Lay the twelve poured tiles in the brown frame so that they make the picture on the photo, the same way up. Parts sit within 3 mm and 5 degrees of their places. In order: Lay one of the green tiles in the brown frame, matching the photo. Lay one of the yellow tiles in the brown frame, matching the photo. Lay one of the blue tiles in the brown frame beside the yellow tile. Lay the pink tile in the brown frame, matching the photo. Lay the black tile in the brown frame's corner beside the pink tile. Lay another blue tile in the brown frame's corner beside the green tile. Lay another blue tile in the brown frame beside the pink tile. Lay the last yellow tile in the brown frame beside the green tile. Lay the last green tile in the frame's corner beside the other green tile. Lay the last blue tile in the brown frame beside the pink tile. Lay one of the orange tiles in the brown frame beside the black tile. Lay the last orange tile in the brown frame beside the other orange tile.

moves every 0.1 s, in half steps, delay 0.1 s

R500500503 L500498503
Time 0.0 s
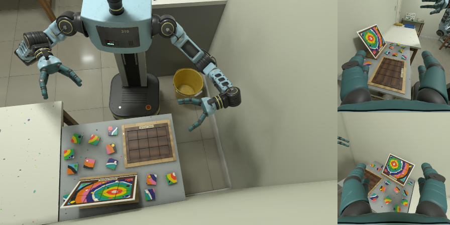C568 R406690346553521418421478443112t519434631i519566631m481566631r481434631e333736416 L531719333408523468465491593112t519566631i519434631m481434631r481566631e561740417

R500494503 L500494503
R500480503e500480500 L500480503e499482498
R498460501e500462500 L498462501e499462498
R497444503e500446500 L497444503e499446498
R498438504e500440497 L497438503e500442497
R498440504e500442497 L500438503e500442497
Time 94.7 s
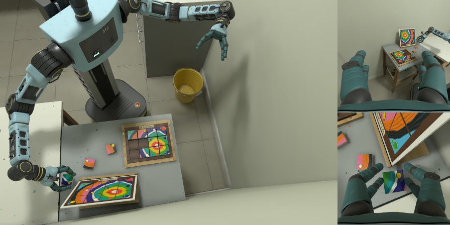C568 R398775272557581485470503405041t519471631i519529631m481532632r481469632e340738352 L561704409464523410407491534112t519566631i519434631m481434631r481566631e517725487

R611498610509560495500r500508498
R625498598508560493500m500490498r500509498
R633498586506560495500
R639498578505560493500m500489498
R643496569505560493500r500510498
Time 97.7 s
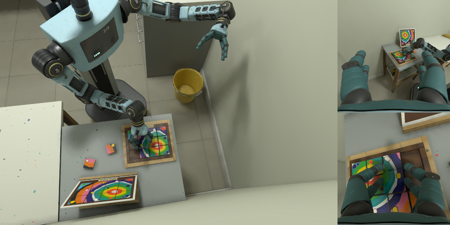C568 R481779313514580442402518500042t519471631i519529631m481531631r481469631e406757374 L561705409464523410407491534112t519566631i519434631m481434631r481566631e517725487

R493512504r500520495
R494516502
R496514501m500481495
Rr500521495
hold
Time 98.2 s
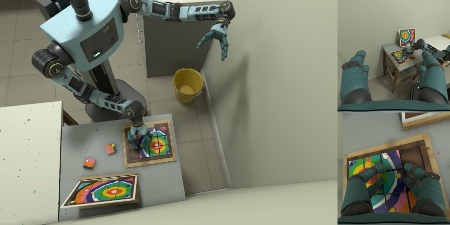C568 R480782313516580442402518499042t519471631i519529631m481530631r481469631e404758375 L561705409464523410407491534112t519566631i519434631m481434631r481566631e517725487

R497500500m500480495
Rr500522495
Rt500495500i500506500m500485496r500517496
Rt500483500i500517500m500498499r500504499
Rt500484500m500501499r500501499
Rm500503500r500498500
Rm500504500r500496500
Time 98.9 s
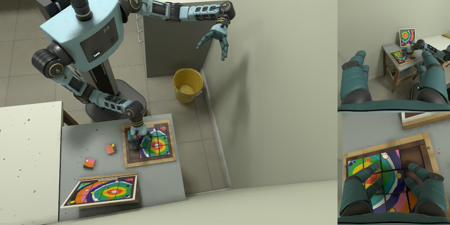C568 R480782313516580442402518499066t519458631i519540631m481533631r481469631e404758375 L561705409464523410407491534112t519566631i519434631m481434631r481566631e517725487

Rm500506500r500494500
Rm500509500r500489500
Rm500509500r500489500
Rm500507500
Rm500506500r500495500
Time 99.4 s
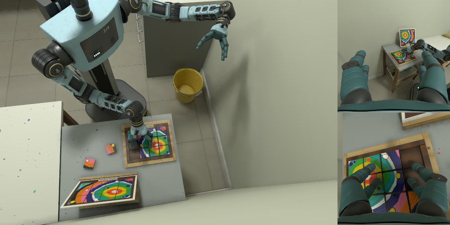C568 R480782313516580442402518499075t519454631i519545631m481541631r481458631e404758375 L561705409464523410407491534112t519566631i519434631m481434631r481566631e517725487

R497498500m500506500
R497484500
R496468498m500505500
R482458492500490500500m500501500
R464460483500478503500m500499500e470508481
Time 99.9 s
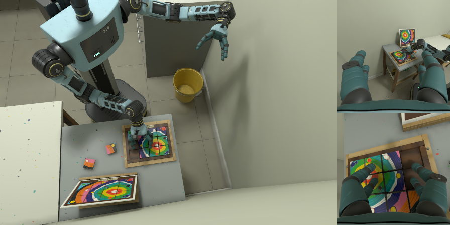C568 R480780313516580442402518499075t519454631i519545631m481547631r481455631e404758375 L561705409464523410407491534112t519566631i519434631m481434631r481566631e517725487

R435474471500462506500e433514471
R414486459498450507500e400514465
R394496452495438507500m500499500e372508460
R384498449494430508500e354496457
R379498449492426507500e347480455
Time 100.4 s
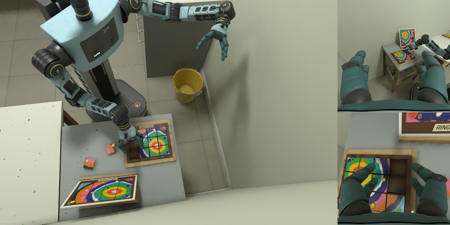C568 R465775306531580449407514466075t519454631i519545631m481546631r481455631e382760368 L561705409464523410407491534112t519566631i519434631m481434631r481566631e517725487

R379496449492424507500e347462455
R377496450492424507500
R379496452491424505500
R379498452491424505500
R379498452491426502500
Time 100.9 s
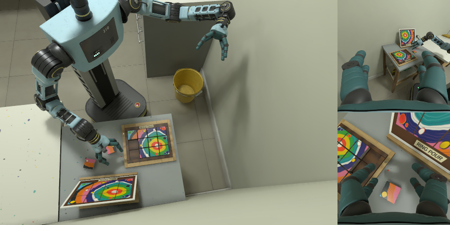C568 R439775296551580467439506421075t519454631i519545631m481546631r481455631e351749360 L561704409464523410407491534112t519566631i519434631m481434631r481566631e517725487

R387504455490432501500
R402512461492440499500
R424522471493454498500
R446528481494468500500
R468524491497482500500
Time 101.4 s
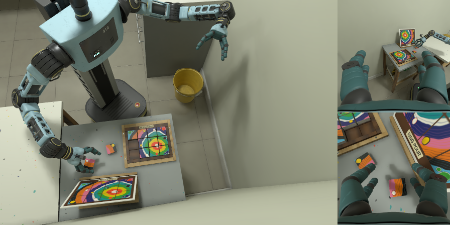C568 R418777287561578488480501402075t519454631i519545631m481546631r481455631e341740356 L561704409464523410407491534112t519566631i519434631m481434631r481566631e517725487

hold
hold
hold
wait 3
R501500502
hold
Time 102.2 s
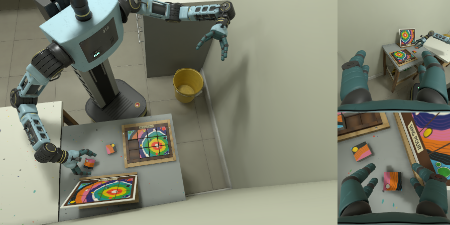C568 R415779287561578491486500401075t519454631i519545631m481546631r481455631e340739356 L561704409464523410407491534112t519566631i519434631m481434631r481566631e517725487

R500500503
hold
hold
hold
R498512504t500511500i500489500m500489500r500510500
R498524507t500512500i500488500m500488500r500512500
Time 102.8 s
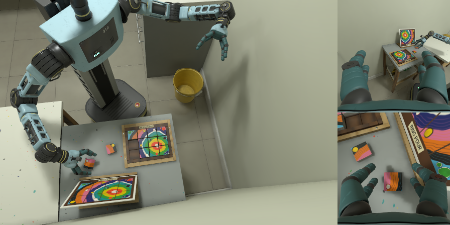C568 R415780287561578491486500401072t519456631i519544631m481544631r481456631e340740356 L561704409464523410407491534112t519566631i519434631m481434631r481566631e517725487

R497530505500502500500t500512500i500488500m500488500r500511500
R498526504t500501500i500498500m500497500r500502500
R497520503t500509499i500486498m500486498r500513498
R498514501t500505500i500495500m500495500r500505500
Rm500499500r500505500
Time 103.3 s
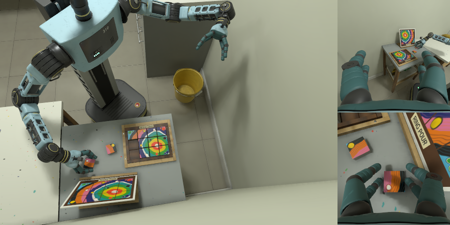C568 R415785288561578490485500401041t519471631i519528630m481531631r481468631e341741358 L561704409464523410407491534112t519566631i519434631m481434631r481566631e517725487

R498506501t500508498i500487497m500484496r500516496
Rt500517495i500473491m500469490r500530490
Rt500498500i500502500m500497500r500503500
hold
R499500498t500489503m500498501
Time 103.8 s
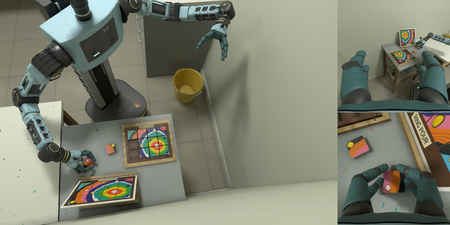C568 R415786288561579490485500401022t519478629i519516628m481531631r481469631e341741358 L561705409464523410407491534112t519566631i519434631m481434631r481566631e517725487

R497488500i500509502m500496500
R503472500500502500500r500504500
R518452500500512500500m500495500r500505500
R541442501502524499500
R571448505504540499500m500494500r500506500
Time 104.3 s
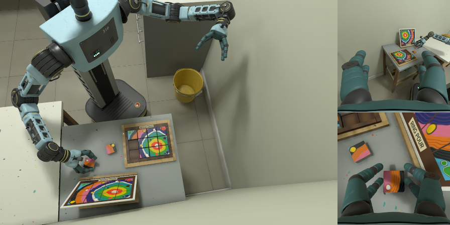C568 R418779287560579487479500402042t519471631i519529631m481531632r481469632e341741357 L561704409464523410407491534112t519566631i519434631m481434631r481566631e517725487

R596460509506556498500m500494499
R615476519506568498500m500493499r500507499
R623486531505576496500
R623492547503578495500
R619494558503580492500m500492498r500508498
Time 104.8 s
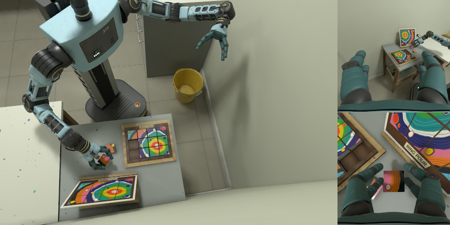C568 R441775291549579463436504423042t519471631i519529631m481531632r481469632e355750356 L561705409464524410407491534112t519566631i519434631m481434631r481566631e517725487

R614496570503580492500
R607496577503580492500r500508498
R594500577502572493500m500491498r500509498
R576504572500564494500
R556514558499548496500
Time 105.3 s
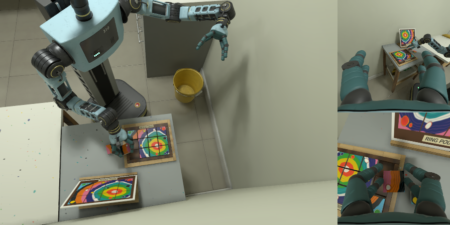C568 R462775305528579445407509465043t519471631i519529631m481531631r481469631e380760366 L561705409464523410407491534112t519566631i519434631m481434631r481566631e517725487

R537522542499534496500m500490498r500510498
R518520524
hold
R498504501500502500500m500489498r500511498
R497500500
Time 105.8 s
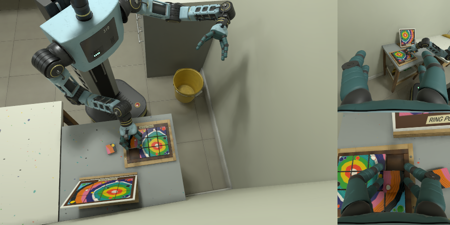C568 R468778312519578440402511484043t519471631i519529631m481531631r481469631e391760373 L561705409464523410407491534112t519566631i519434631m481434631r481566631e517725487

hold
Rm500488498r500512498
hold
Rm500488497r500512497
R496500498m500487497
R495500497r500513497
Re496500493
Rm500487497
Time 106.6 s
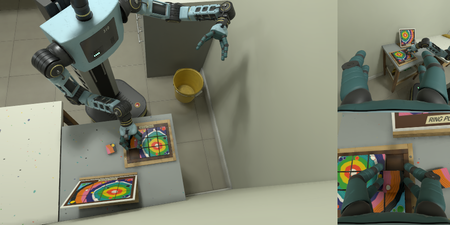C568 R468778312518578440402511484043t519471631i519529631m481531631r481469631e391760373 L561705409464523410407491534112t519566631i519434631m481434631r481566631e517725487

Rm500486497r500514497
hold
hold
R497502500r500515497
R499504498500502500500m500485497
R499512498
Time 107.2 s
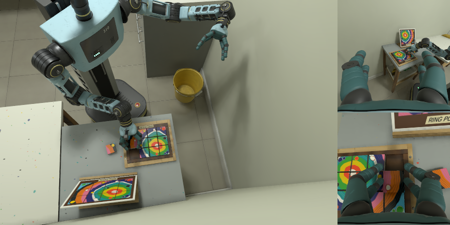C568 R468779311518578440402511484043t519471631i519529631m481531631r481469631e391760373 L561705409464523410407491534112t519566631i519434631m481434631r481566631e517725487

R499514498r500516497
R497512500
Rm500484497
Rr500516497
hold
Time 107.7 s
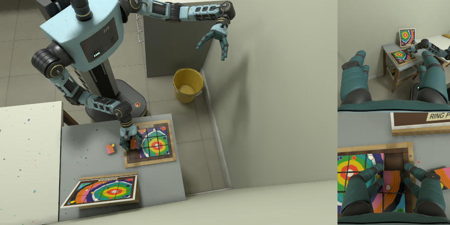C568 R468781311518578440402511485043t519471631i519529631m481531631r481470631e391760373 L561705409464523410407491534112t519566631i519434631m481434631r481566631e517725487

Rm500483497r500517497
Rt500494500i500506500m500490498r500510498
Rt500484500i500516500m500501500r500499500
Rm500504500r500496500
Rm500507500r500493500
Rm500508500r500492500
Rm500510500r500490500
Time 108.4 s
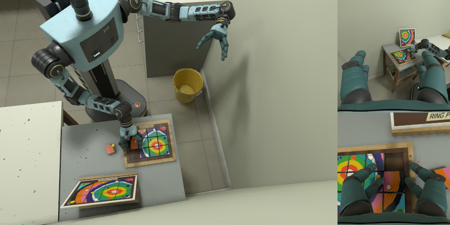C568 R468781311518578440402511485071t519456631i519543631m481534631r481466631e390760373 L561705409464523410407491534112t519566631i519434631m481434631r481566631e517725487

Rt500499500m500509500r500491500
Ri500501500
R497498500
R497482500
R494466500
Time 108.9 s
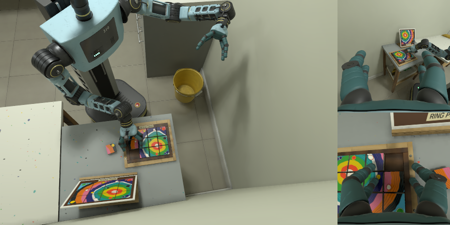C568 R468781311518578440402511485075t519454631i519545631m481545632r481455632e391760373 L561705409464523410407491534112t519566631i519434631m481434631r481566631e517725487

R478460496500500503500
R454464493500500506500
R420478485499500508500e452502494
R395490480501500510500e428500496
R385506478501502513500e416496501
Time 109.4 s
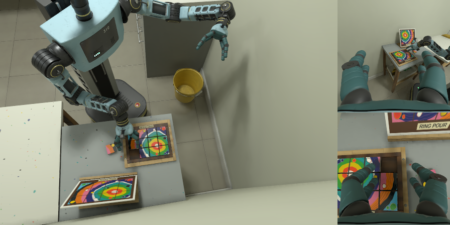C568 R461774310516578440401508485075t519454631i519545631m481545631r481455631e388760373 L561705409464523410407491534112t519566631i519434631m481434631r481566631e517725487

R391516478499502511500
R413528483499502511500
R437532489
R465524493
hold
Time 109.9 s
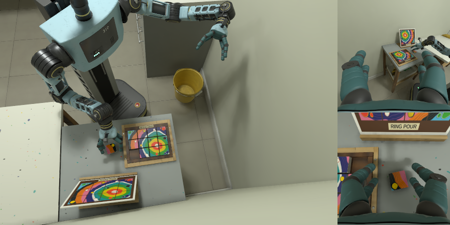C568 R441778306510579440401501485075t519454631i519545631m481545631r481455631e372759375 L561704409464523410407491534112t519566631i519434631m481434631r481566631e517725487

hold
hold
R494514500500498500500t500506500i500494500m500495500r500505500
R490528498t500512500i500488500m500489500r500511500
R490534498t500512500i500488500
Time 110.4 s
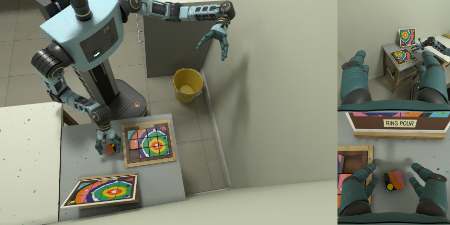C568 R438781306509579440401500485065t519460631i519541631m481541632r481459632e369758376 L561705409464523410407491534112t519566631i519434631m481434631r481566631e517725487

R493530498t500511500i500488500m500489500r500511500
R497522500t500505500i500495500m500495500r500505500
R497516500t500504500i500495500m500495500r500500499
Ri500496499m500496499r500504499
R497506500t500508498i500488497m500487497r500513497
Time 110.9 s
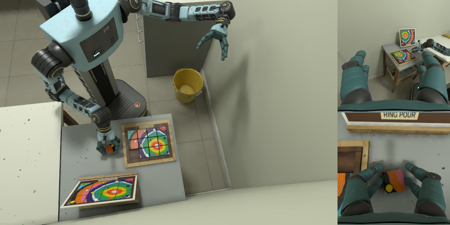C568 R438786305509579439401500485045t519470631i519531631m481533631r481466631e368758377 L561705409464523410407491534112t519566631i519434631m481434631r481566631e517725487

Rt500514496i500479494m500477494r500523494
R500506500t500513496m500477494r500523494
Rt500494501i500508502m500497500r500502500
R500502500t500489503m500496500r500501501
R498490501e498500491
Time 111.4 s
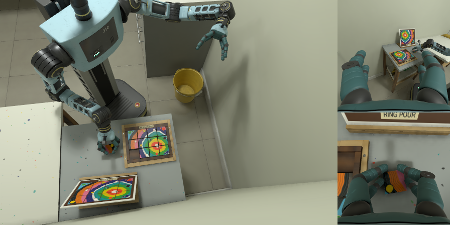C568 R438786305509579439401500485024t519478629i519518629m481532631r481470630e368758377 L561705409464523410407491534112t519566631i519434631m481434631r481566631e517725487

R499474498500498500500m500494500r500502501
R504454499500484500500r500504500
R511442498500468500500m500494500r500505500
R520446496498446501500m500494500r500506500
R527458495498432501500r500507499e457482445
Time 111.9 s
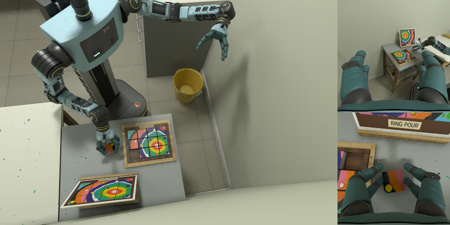C568 R440778305516579441404500473042t519471631i519529631m481531632r481468632e367758374 L561705409464523410407491534112t519566631i519434631m481434631r481566631e517725487

R530474495498422501500m500493499e448474437
R531488497498418501500r500508499e447468433
R531496497498416501500e450464430
R531498497497416500500r500509498e456460425
R530498498497416500500m500492498
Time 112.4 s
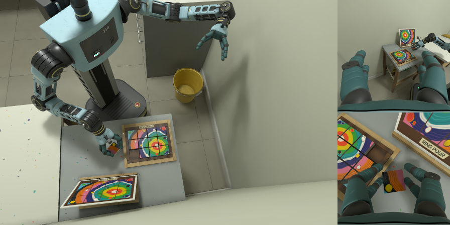C568 R447774305544579458434497425042t519471631i519529631m481531632r481468632e357752361 L561704409464523410407491534112t519566631i519434631m481434631r481566631e517725487

R530498498497416500500r500510498
R530498498497416500500m500491498
R529498496497416500500r500510498
R529498496499416498500m500490498
R527498495499416498500r500511498
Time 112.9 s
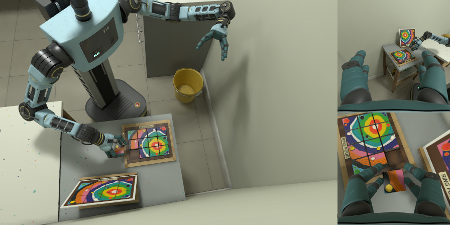C568 R455774305560579490490495401042t519471631i519529631m481531631r481469631e352743344 L561704409464523410407491534112t519566631i519434631m481434631r481566631e517725487

R526498496497416497500m500489498
R526498496497416497500r500512497
R526498496497416497500
R526498496497416497500m500488497
R526498496497416497500r500512497
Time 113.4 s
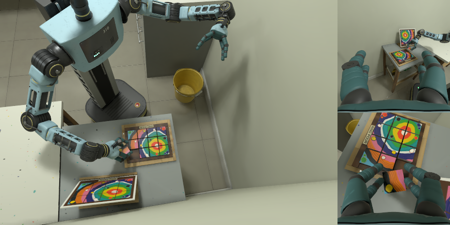C568 R461774305556579526550493414042t519471631i519529631m481531631r481469631e362738329 L561704409465523410407491534112t519566631i519434631m481434631r481566631e517725487

R526498496497416497500r500513497
R524498495497416497500m500487497
R524498495497418497500r500514497
R524500495500418497500
R524506495500422497500m500486497
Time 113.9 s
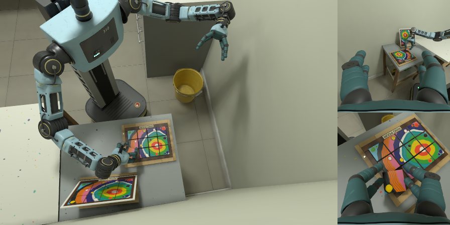C568 R466775304529578556593490465042t519471631i519529631m481531631r481469631e389733319 L561704409465524410407491534112t519566631i519434631m481434631r481566631e517725487

R520518496499434498500r500515497
R514526495497450497500
R507520499497470500500m500485497
Rr500516497
R498502501
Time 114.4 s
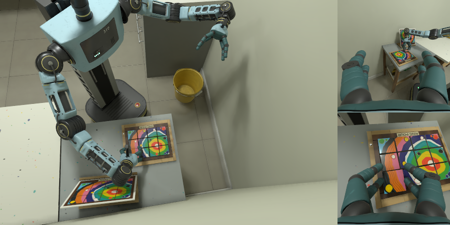C568 R469778304509577563599489499042t519471631i519529631m481531631r481469631e405728319 L561705409464523410407491534112t519566631i519434631m481434631r481566631e517725487

R497500500499498498500m500484497
R497500500r500517497
Rm500483497
hold
hold
Rr500518496
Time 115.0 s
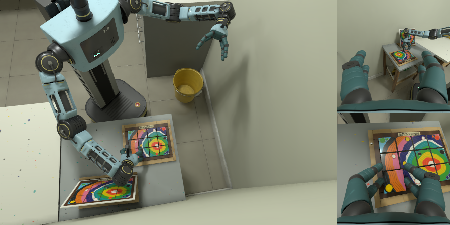C568 R469779304509578562599489500042t519471631i519529631m481531631r481469631e406727319 L561704409464523410407491534112t519566631i519434631m481434631r481566631e517725487

R497498503m500482497
hold
Rm500482496r500519496
hold
Rm500481495r500519495
Rr500520495
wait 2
R498500501500498500500m500480495
R498506501m500480494r500521494
R498512501
R498514501
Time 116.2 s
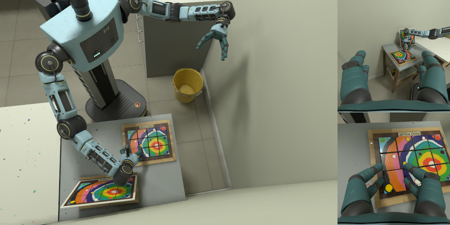C568 R469779304508578563599489501042t519471631i519529631m481530632r481469631e407727319 L561704409464523410407491534112t519566631i519434631m481434631r481566631e517725487

Rr500522494
Rm500479494
hold
hold
Rt500488500i500512500m500491497r500510497
Rt500476500i500524500m500506501r500495501
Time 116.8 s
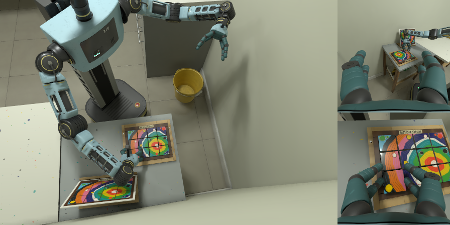C568 R469781304508578562599489501042t519471631i519529631m481530631r481469631e407728319 L561704409464523410407491534112t519566631i519434631m481434631r481566631e517725487

Rt500471500i500530500m500518502r500483502
Rm500523502r500477502
Rm500523500r500476500
Rm500516498r500482498
hold
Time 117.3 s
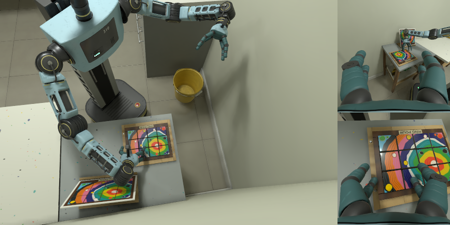C568 R470781304508578562599489501103t519440631i519559631m481554633r481447633e407728319 L561705409464523410407491534112t519566631i519434631m481434631r481566631e517725487

hold
R497490503
R497472503
R501458507500504500500
R509454519500510503500m500501500
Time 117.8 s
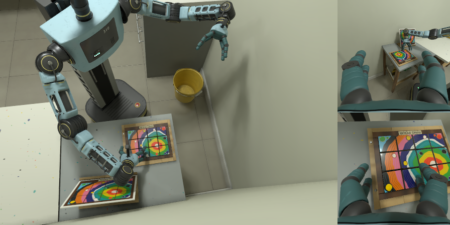C568 R470778304508578562599489501104t519440631i519560631m481560631r481440632e406727319 L561705409464523410407491534112t519566631i519434631m481434631r481566631e517725487

R522446537501520504500
R536432556502532506500
R548416570502540509500e475506498
R554404580502548509500e480502496
R554406580505548509500
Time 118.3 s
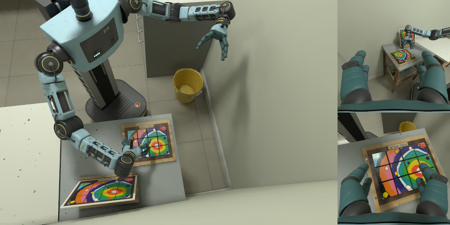C568 R476767312515578560599493484104t519440631i519560631m481561631r481440632e402730319 L561705409464523410407491534112t519566631i519434631m481434631r481566631e517725487

R549414574507544508500
R541436562505536506500
R532462549504530505500
R522484534504520502500
hold
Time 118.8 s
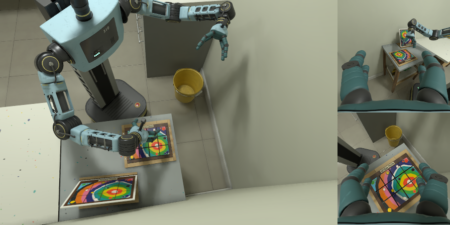C568 R487750327529579554589500454104t519440631i519560631m481561631r481440632e401731320 L561705409464523410407491534112t519566631i519434631m481434631r481566631e517725487

hold
hold
R497500500500500500500
hold
hold
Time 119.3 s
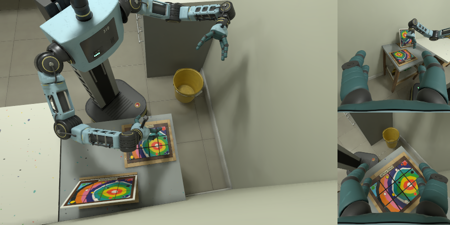C568 R488750329530578555587500451104t519440631i519560631m481561631r481440632e401731320 L561705409464523410407491534112t519566631i519434631m481434631r481566631e517725487

hold
hold
hold
hold
hold
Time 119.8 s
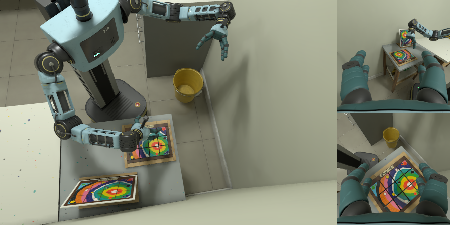C568 R488750329530578554587500451104t519440631i519560631m481561631r481440632e401731320 L561705409464523410407491534112t519566631i519434631m481434631r481566631e517725487

done
